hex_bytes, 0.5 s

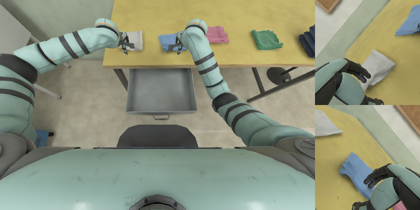R 112 441 469, -1 99 11, -5 -11 99, 41, tips 13 13 104, 18 67 105, 3 68 105. L -166 440 472, 0 99 11, 0 11 -99, 47, tips 13 -9 105, 18 -69 105, 3 -69 105. Base. Head 0 63. Camera 1323, 0 95 32, 100 0 0

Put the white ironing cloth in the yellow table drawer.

7EBAB488E84B8097537538007958097FC84880080081380880C51389F7B87FF7EE6238008008008037F4801800800800800800800800800
